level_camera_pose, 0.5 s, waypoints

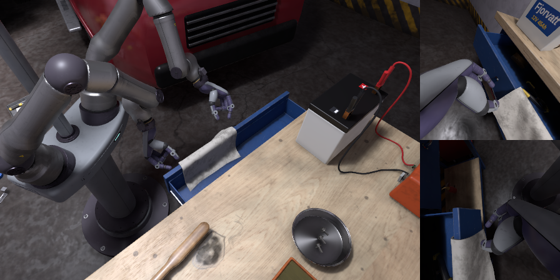R -154 838 529, 81 50 -30, -58 75 -32, 13, tips 17 26 137, 25 76 138, 6 36 99, -11 31 88. L 39 804 719, 15 57 -81, -86 -33 -39, 13, tips 16 -26 137, 25 -76 138, 6 -36 98, -11 -30 88. Camera 1654, -1 80 60, 100 2 0
R462710382581550470442575468013t500500500i500500500m500500500r500500500 L510701430515557419414467461013t500500500i500500500m500500500r500500500

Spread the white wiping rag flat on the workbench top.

R470715380581550470442575468013r500500499 L509707420515557419414467461014t500501500
